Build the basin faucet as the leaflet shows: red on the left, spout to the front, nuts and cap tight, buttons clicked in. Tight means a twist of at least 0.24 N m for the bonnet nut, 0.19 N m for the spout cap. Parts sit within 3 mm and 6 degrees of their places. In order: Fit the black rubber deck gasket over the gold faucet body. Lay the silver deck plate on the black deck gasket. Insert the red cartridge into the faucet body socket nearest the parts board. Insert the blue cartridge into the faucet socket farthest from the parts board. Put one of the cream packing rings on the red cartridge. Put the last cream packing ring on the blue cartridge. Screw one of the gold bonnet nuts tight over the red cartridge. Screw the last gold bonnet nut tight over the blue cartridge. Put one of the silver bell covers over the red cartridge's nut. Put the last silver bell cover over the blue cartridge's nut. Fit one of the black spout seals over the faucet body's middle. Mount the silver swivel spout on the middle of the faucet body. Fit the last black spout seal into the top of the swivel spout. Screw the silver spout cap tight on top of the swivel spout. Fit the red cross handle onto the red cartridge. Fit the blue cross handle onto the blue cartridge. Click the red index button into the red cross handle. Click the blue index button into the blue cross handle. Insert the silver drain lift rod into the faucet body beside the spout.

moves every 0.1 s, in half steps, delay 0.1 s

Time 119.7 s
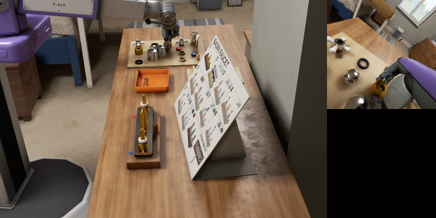C532 R496694705500600501509499600030t515523622i524567623m506568622r492530572l484531563e473640670

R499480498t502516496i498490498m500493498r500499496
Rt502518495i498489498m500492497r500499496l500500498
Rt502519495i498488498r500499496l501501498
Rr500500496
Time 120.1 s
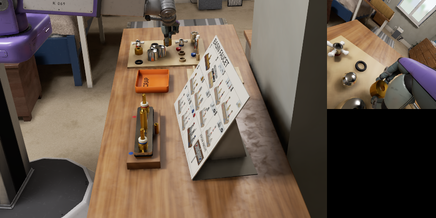C532 R496691705500600501509499600030t515523622i524567623m506567622r492528568l483530559e473636670

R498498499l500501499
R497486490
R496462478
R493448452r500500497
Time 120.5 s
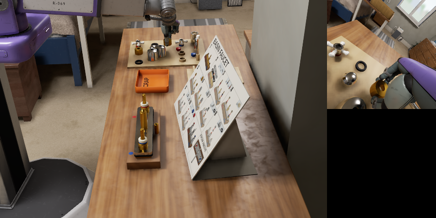C532 R496689704500600501509499600030t515523622i524567623m506567622r492528565l483531557e473636669

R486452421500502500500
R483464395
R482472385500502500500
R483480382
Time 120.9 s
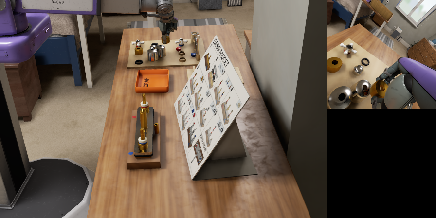C532 R493681687500600501510499599030t515523622i524567623m506567622r492528564l483531556e470628657

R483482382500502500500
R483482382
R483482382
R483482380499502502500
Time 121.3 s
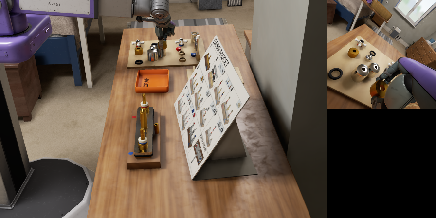C532 R490677664500600502511498599030t515523622i524567623m506567622r492528564l483531556e466625637

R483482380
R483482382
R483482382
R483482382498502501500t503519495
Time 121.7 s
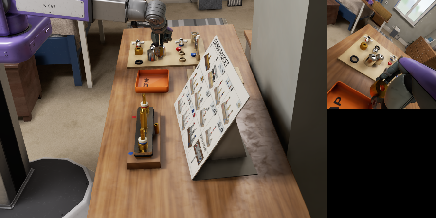C532 R487674640500600502512498599030t515523622i524567623m506567622r492528564l483531556e463623618

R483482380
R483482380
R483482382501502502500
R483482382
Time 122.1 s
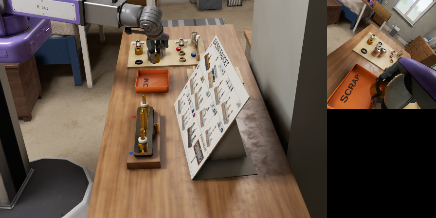C532 R483671617500600502513498599029t516523622i524567623m506567622r492528564l483531556e460620598

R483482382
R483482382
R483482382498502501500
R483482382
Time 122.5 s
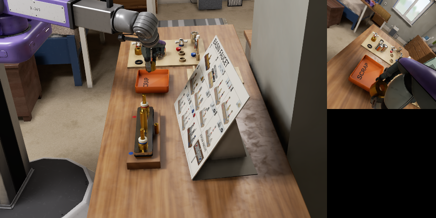C532 R480667593500600503514497599029t516523622i524567623m506567622r492528564l483531556e458617578

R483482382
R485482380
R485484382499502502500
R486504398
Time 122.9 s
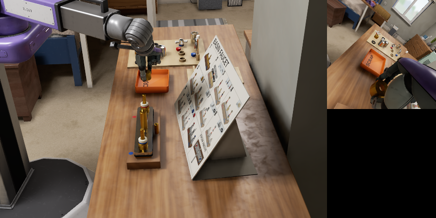C532 R477664570500600503515497599029t516523622i524567623m506567622r492528564l483531556e456614558

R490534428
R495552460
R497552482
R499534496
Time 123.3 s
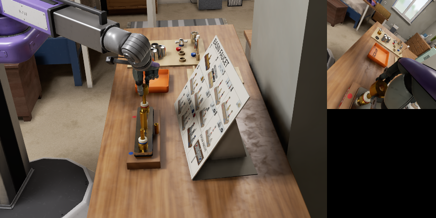C532 R475671557499600503516497599029t516523622i524567623m506567622r492528564l483531556e456619544

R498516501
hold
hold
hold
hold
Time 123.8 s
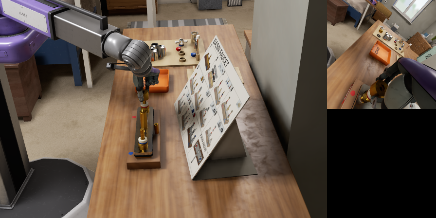C532 R475674556499600502516498599029t516523622i524567623m506567622r492528564l483531556e456623543

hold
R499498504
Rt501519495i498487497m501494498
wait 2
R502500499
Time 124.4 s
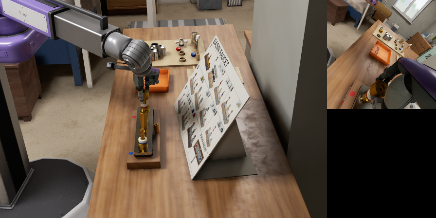C532 R475674557499600502516498599030t515522622i525566623m507567622r492528564l483531556e456623544

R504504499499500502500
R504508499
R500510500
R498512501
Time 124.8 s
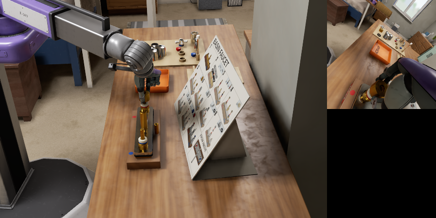C532 R476676557497600502516499599030t515522622i525566623m507567622r492528564l483531556e457624544

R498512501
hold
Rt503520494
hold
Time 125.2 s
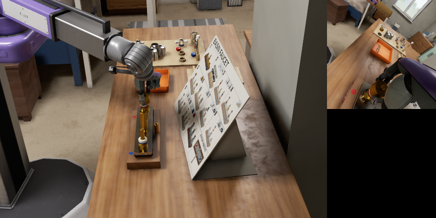C532 R476678557498600502516499599030t515522622i525566623m507567622r492528564l483531556e457626544

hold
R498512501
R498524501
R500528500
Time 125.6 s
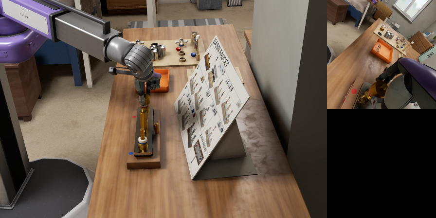C532 R476680557498600502516499599030t515523622i525566623m507567622r492528564l483531556e457626544

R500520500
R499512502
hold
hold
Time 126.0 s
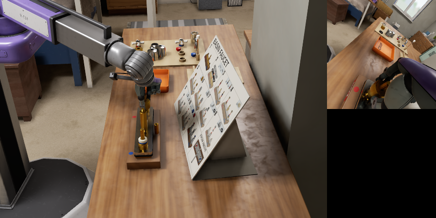C532 R476683557498600502516499599029t515522622i525566623m507567622r492528564l483531556e457630544

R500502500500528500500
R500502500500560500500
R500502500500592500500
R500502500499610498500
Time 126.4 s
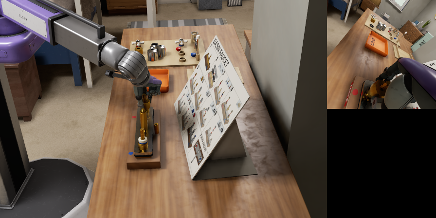C532 R476683556498600502541499591029t515523622i525566623m507567622r492528564l483531556e453630544

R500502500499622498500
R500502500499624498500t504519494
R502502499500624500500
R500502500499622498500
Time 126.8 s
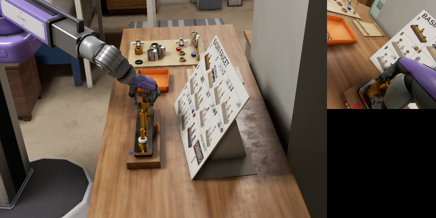C532 R477683556500600503595499531030t515522622i525566623m507567622r492528564l483531556e435630556

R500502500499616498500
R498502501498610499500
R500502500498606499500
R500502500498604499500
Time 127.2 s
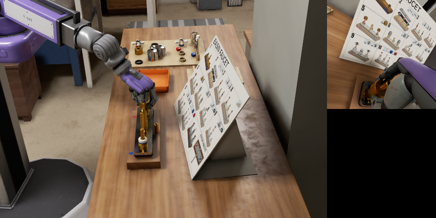C532 R477683556502600503589500454029t516523622i525566623m507567622r492528564l483531556e429629576

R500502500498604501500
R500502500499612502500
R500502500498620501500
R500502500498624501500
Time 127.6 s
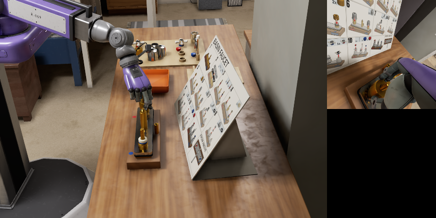C532 R476683556503600501534500406029t516523621i525566623m507567622r492528564l483531556e437629589

R498502501498626501500
R498502501501624502500
R498502501501626502500
R500502500501624502500
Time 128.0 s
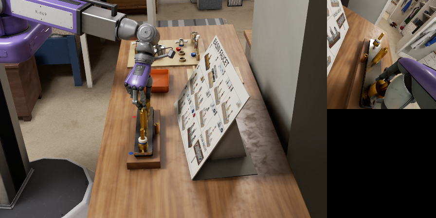C532 R476683556504600498451500413030t516523622i525566623m507567622r492528564l483531556e458630592

R500502500501618504500
R500500500503600503500
R500500500502576501500
R498500501502542501500
